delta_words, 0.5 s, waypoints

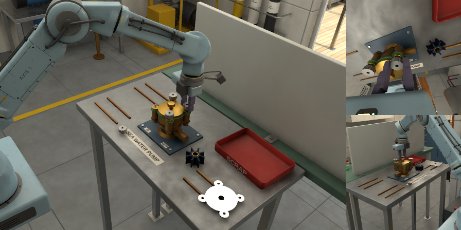R 76 600 838, 0 100 0, 53 0 -85, 25. Base. Camera 717, 3 60 80, 100 -4 0

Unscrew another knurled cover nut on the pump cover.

R right 4 away 8 ccw 41 close 10 B500500500
